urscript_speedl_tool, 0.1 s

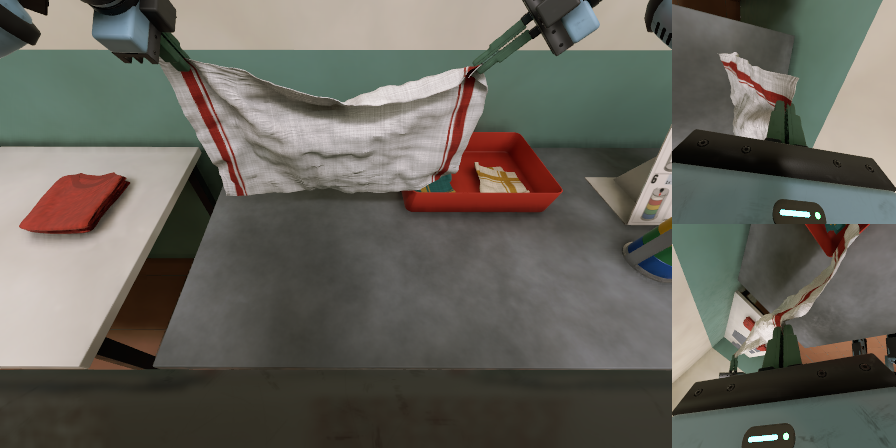R 240 170 466, -62 77 15, 62 59 -51, 2. L -251 166 464, 3 81 59, 5 -59 81, 2. Base. Head 0 52. Camera 561, 0 79 62, 100 0 0

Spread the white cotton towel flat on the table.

speedl(in_tool([0.000, 0.000, 0.000, 0.00, 0.00, 0.00]), a=5) # right
rq_move(255) # right
speedl(in_tool([0.000, 0.000, 0.000, 0.00, 0.00, 0.00]), a=5) # left
rq_move(242) # left
set_base([0.000, 0.000, 0.00])
set_head([0.00, 0.00])
